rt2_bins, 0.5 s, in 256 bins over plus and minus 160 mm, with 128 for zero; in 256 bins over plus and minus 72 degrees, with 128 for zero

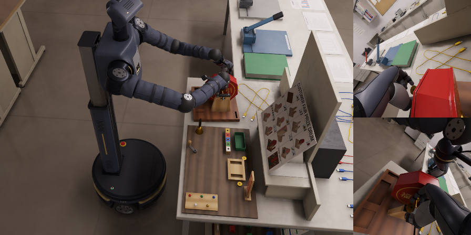R 567 100 177, 0 -1 -100, 8 100 -1, 16, tips 15 25 124, 15 69 126, 7 43 74, -10 41 65, -21 40 58. L 617 256 179, 1 0 -100, -74 -67 0, 16, tips 15 -25 124, 15 -69 125, 6 -44 72, -10 -41 66, -22 -39 59. Base. Camera 425 -1412 1535, -4 69 -73, 100 8 2

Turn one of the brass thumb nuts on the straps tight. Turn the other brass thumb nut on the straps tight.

0 128 129 129 129 128 131 215 128 130 128 128 126 128 128 128 128 128 128 128 128 127 129 128 128 128 128 129 131 215 128 126 128 128 129 128 128 128 129 128 128 128 129 128 128 128 128 128
